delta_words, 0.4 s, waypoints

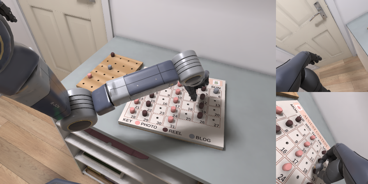R 185 512 493, 28 96 -7, 23 0 97, 6, tips 16 32 124, 16 60 125, 7 45 63, -10 42 56, -22 42 51. L -540 347 736, 0 100 0, -23 0 -97, 96, tips 15 12 123, 21 -106 124, 4 -106 125, -13 -107 122, -28 -104 102. Base. Camera 1353, -2 70 71, 100 3 0

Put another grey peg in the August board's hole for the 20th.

R right 68 down 8 near 18 ccw 2 close 6t502517494i502484494m500499500r500500500l501499500 L right 0
